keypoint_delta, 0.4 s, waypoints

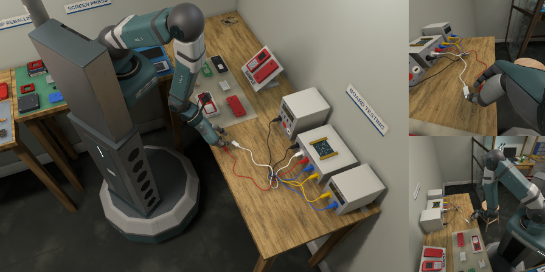R 59 1060 714, 65 71 27, 21 17 -96, 11, tips 15 29 124, 15 65 125, 7 43 74. Base. Camera 1908, -2 83 56, 100 2 0

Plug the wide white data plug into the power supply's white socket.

R511521504498500506501502498t500500500i500500500m500500500 B500500500
